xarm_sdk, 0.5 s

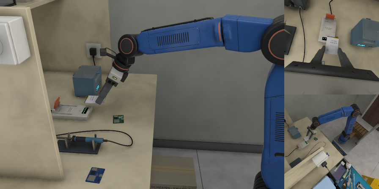R 949 -317 78, 52 -6 -86, -1 -100 6, 55. Camera 705 577 588, 7 -87 -48, -100 -8 1
arm.set_servo_cartesian([949.4, -316.8, 78.0, 175.9, -31.0, 1.8])
arm.set_gripper_position(364)

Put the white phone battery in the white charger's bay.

arm.set_servo_cartesian([1029.8, -290.9, 58.4, 175.5, -31.6, 2.0])
arm.set_gripper_position(301)
